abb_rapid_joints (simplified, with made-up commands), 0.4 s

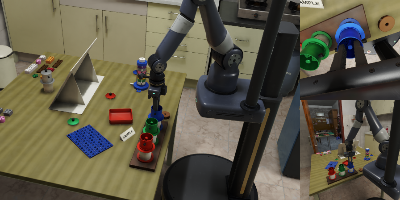R joints -27 38 110 3 34 35, 363 161 920, -5 1 -100, -19 -98 0, 19. Torso joints 586. Base. Camera 309 1411 1813, 6 -82 -57, -99 -10 5
MoveAbsJ [-26.7,38.1,110.4,3.4,33.9,34.8], v10, fine, tool0;
g_MoveTo 19.1;
Set_torso [585.7];
Set_base [0.0,0.0,0.0];

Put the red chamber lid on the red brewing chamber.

MoveAbsJ [-20.3,34.2,106.6,2.3,41.5,29.0], v150, fine, tool0;
Set_base [-0.1,-0.1,0.0];
